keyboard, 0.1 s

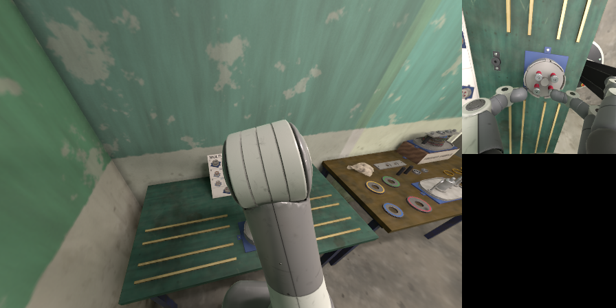R 152 700 420, 0 100 0, 28 0 -96, 40, tips 0 -33 158, 30 122 159, 0 30 160, -30 123 158. Base. Camera 865, 0 63 78, 100 0 0

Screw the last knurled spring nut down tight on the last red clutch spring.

> d1 r11 q3 x1 ring 0 1 0
